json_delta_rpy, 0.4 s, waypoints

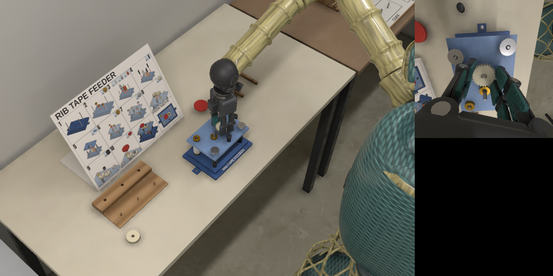R 634 -60 126, 0 0 -100, -84 54 0, 38. Base. Camera 154 985 1486, 28 -56 -78, -89 -46 0

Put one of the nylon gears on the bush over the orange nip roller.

{"arm": {"position": {"x": -0.2, "y": 0.1, "z": 1.3}, "rotation": {"roll": -0.3, "pitch": 0.0, "yaw": -0.6}, "grip": 0.43}, "base": {"forward": -0.1, "left": 0.1, "turn_left": 0.0}}
